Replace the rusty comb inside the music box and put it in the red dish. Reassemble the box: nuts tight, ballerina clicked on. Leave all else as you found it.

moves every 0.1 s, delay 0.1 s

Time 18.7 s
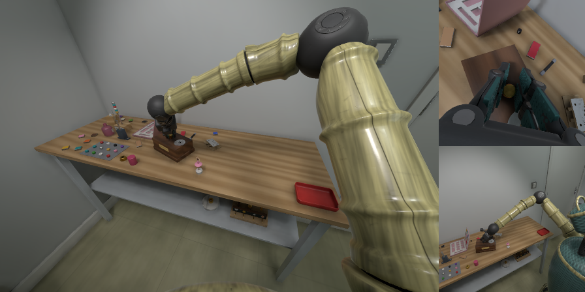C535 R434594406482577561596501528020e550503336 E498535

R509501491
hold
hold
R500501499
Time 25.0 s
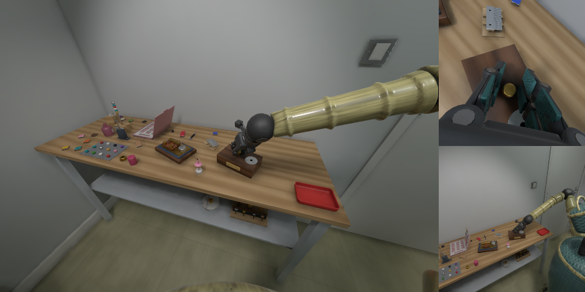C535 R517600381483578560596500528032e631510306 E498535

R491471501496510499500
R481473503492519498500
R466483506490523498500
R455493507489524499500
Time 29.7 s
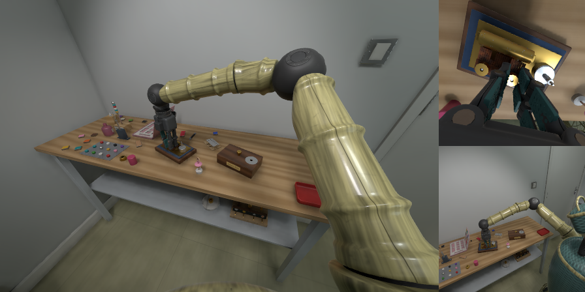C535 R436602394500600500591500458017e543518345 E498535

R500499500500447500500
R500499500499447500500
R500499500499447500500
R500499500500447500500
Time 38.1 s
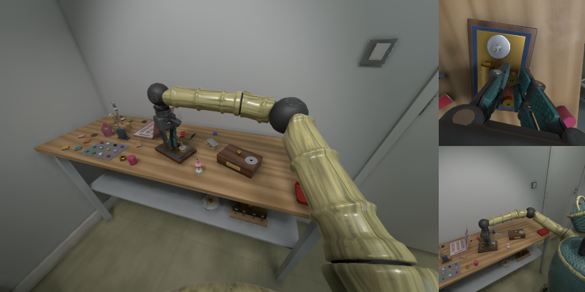C535 R436602395500600500428500430026e551550358 E498535

R500500499500537500500
R500500499500547500500
R500499500500552500500
R500499500500553500500
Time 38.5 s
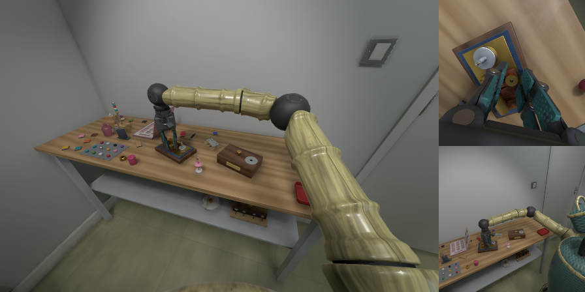C535 R436602394500600500402500483027e550546357 E498535

R499500500500552500500
R500500500500552500500
R500499500501553500500
R500499500501553500500
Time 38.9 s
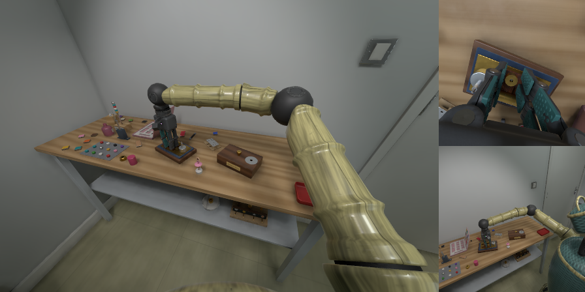C535 R436602395500600500419501558027e550541356 E498535

R499499499500552501500
R500500500500552500500
R501500500500553500500
R500499499500553500500
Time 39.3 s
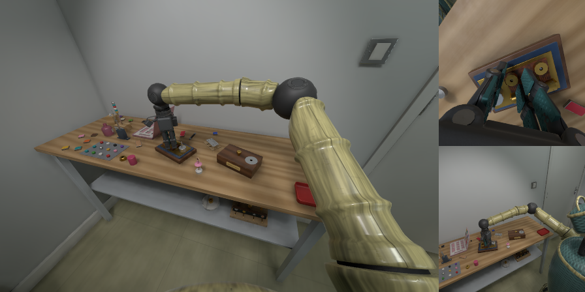C535 R436602395500600500484500599027e549535353 E498535

R500499500500552500500
R500499500500552500500
R500500500501552500500
R500500500501553500500
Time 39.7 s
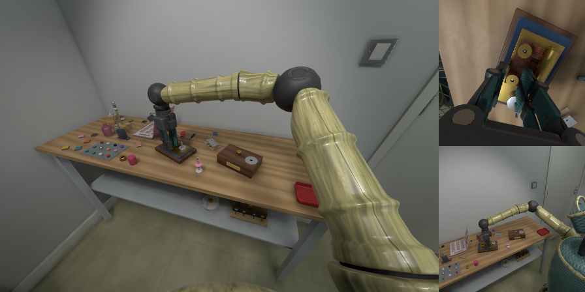C535 R436602395500600500559500581027e547528350 E498535

R499499500500553500500
R500499500500554500500
R500499500500555500500
R500500499500555500500
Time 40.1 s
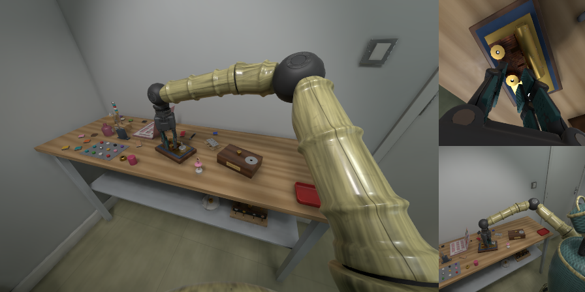C535 R436602395500600500599500513027e544520346 E498535

R500500500500555500500
R500499500501555500500
R500499500501555500500
R499499499500555500500
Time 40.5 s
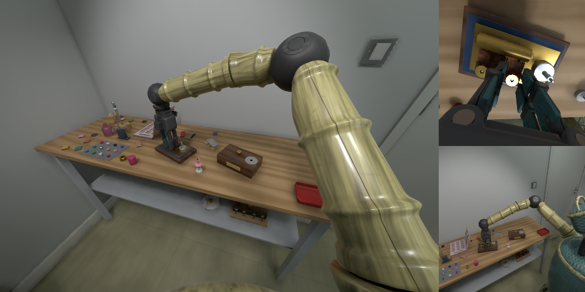C535 R436602395500600500576500435027e539511341 E498535

R500500500500544500484
R500500500500513500500
R500500500500482500500
R500499500500460500500
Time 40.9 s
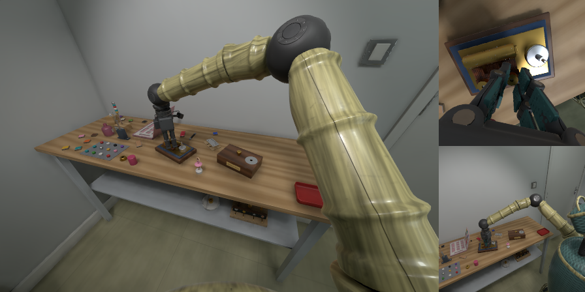C535 R436602395500600500540500408017e535506337 E498535

R500499500500448500500
R500500500500445500500
R500500500499444500500
R499500500499445500500
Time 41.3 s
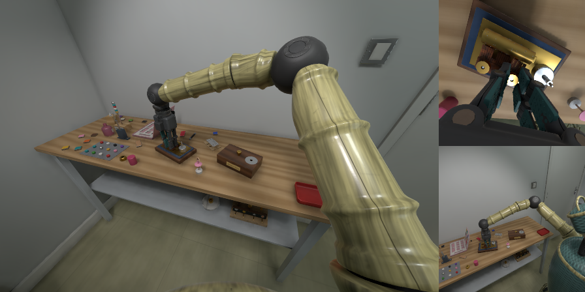C535 R436602394501600501594500465017e540513342 E498535

R499500500499445501500
R499500500499445501500
R500500500499445501500
R500500500500446501500
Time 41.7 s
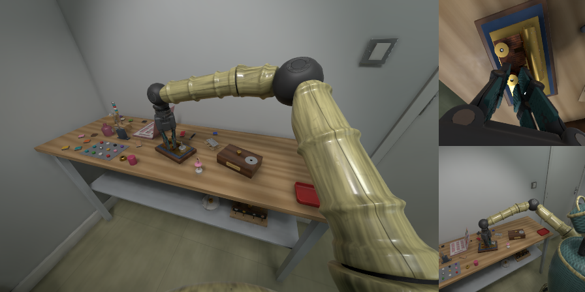C535 R436602395501600500589499545017e545523348 E498535

R500500500500447501500e506514507
R499500500500448500500
R499500500500448500500
R499500500499447500500
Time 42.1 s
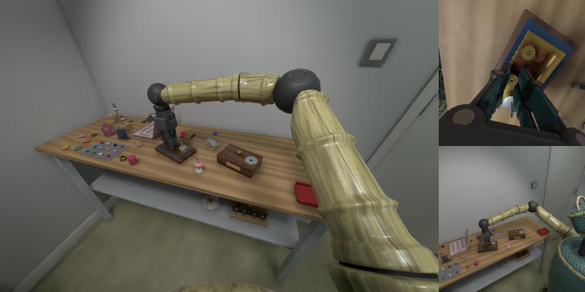C535 R436602395500600500530499596017e548529351 E498535

R500500500499447500500
R500500500499448500500
R500500500500448500500
R500500500500447500500
